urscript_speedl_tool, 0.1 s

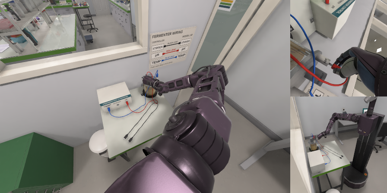R 12 486 585, -3 24 97, -100 0 -3, 8, tips 11 29 104, 19 49 105, 4 49 105, -9 36 47, -18 35 43. Base. Head -48 51. Camera 703, 0 77 63, 100 0 0

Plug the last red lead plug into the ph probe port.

speedl(in_tool([0.019, 0.003, 0.001, 0.00, 0.00, 0.00]), a=5)
rq_move(255)
set_thumb([0.000, 0.000, 0.000])
set_index([0.000, 0.000, 0.000])
set_middle([0.000, 0.000, 0.000])
set_ring([0.000, 0.000, 0.000])
set_little([0.000, 0.000, 0.000])
set_base([0.000, 0.000, 0.00])
set_head([0.00, 0.00])
